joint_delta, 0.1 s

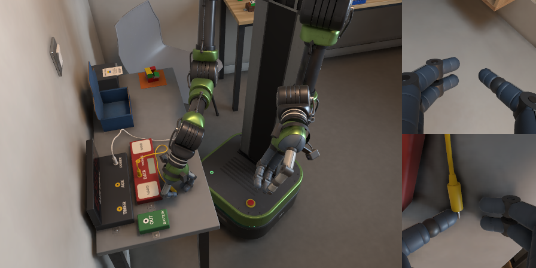R joints -37 18 83 -24 -68 -137, 546 93 2, 0 6 -100, -100 4 0, 23, tips 0 -21 130, 12 19 131, -12 19 131. L joints 21 0 144 -19 -50 -138, 542 407 363, 85 20 -49, 26 65 71, 23, tips 0 20 145, 12 -19 147, -12 -19 147. Torso joints 542. Base. Camera 929 609 979, -47 -49 -73, -71 70 -2

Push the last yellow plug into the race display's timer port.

R505504491504504496499t500500500i500500500m500501500 L500501499500500500500t500500500i500500499m500500499 B500500500
